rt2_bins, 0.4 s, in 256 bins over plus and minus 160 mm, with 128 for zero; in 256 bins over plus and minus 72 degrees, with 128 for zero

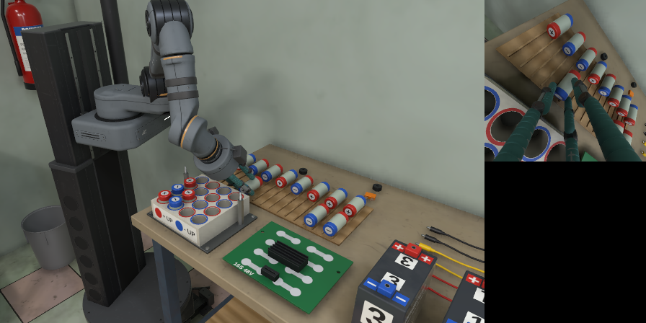R 499 -46 30, 22 62 -76, 25 71 65, 39. Base. Camera 816 -867 563, -33 82 -46, 93 37 0

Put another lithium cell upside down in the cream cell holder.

0 128 128 134 127 128 128 200 128 128 128
